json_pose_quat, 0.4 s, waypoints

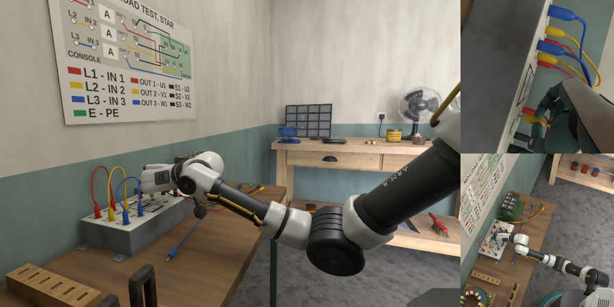R 686 -442 92, 63 -66 -41, 74 67 7, 0, tips 16 36 106, 19 56 109, 7 45 63, -11 44 55, -22 42 50. Base. Camera 291 123 306, 25 -95 -17, -97 -25 -2
{"arm": {"position": [0.686, -0.442, 0.092], "rotation": [0.509, 0.359, 0.758, -0.192], "gripper": 0.000, "thumb": [0.016, 0.036, 0.106], "index": [0.019, 0.056, 0.109], "middle": [0.007, 0.045, 0.063], "ring": [-0.011, 0.044, 0.055], "little": [-0.022, 0.042, 0.050]}, "base": [0.000, 0.000, 0.000]}

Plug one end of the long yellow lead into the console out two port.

{"arm": {"position": [0.685, -0.442, 0.081], "thumb": [0.022, 0.063, 0.086], "index": [0.025, 0.030, 0.086]}}
